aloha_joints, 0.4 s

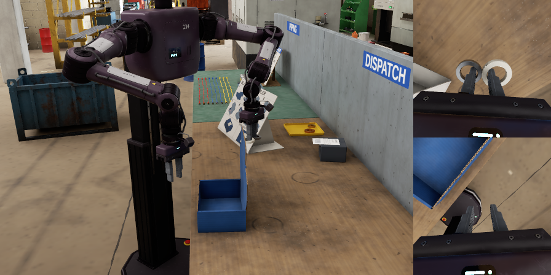R joints 72 68 -99 111 -67 -16 131, 382 -302 151, 0 0 -100, 0 -100 0, 30. L joints 73 52 -105 117 -69 -22 149, 347 191 142, 0 0 -100, -6 -100 0, 21. Torso joints 907. Base. Camera 1360 -1205 759, -64 70 -34, 75 66 -4
[1.282, 0.904, -1.838, 2.042, -1.196, -0.384, 2.601, 0.19, 1.258, 1.179, -1.735, 1.931, -1.177, -0.271, 2.278, 0.28, 0.907, 0.000, 0.000, 0.000]

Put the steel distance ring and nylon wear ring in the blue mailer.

[1.282, 0.903, -1.838, 2.042, -1.197, -0.384, 2.602, 0.00, 1.258, 1.179, -1.735, 1.931, -1.177, -0.271, 2.278, 0.28, 0.907, -0.001, -0.016, 0.000]
